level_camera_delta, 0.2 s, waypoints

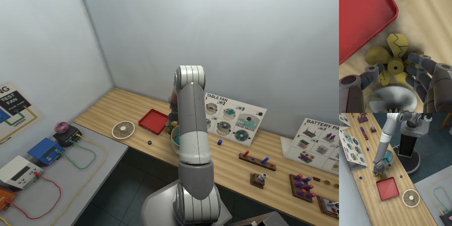R 48 845 665, 3 100 0, 94 -3 33, 53, tips 0 -39 176, 30 37 178, 0 37 178, -30 37 178. Base. Head -27 46. Camera 890, 0 72 70, 100 0 0

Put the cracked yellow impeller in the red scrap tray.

R500505499500500500500t500499500i500500500m500500500r500500500 B500500500
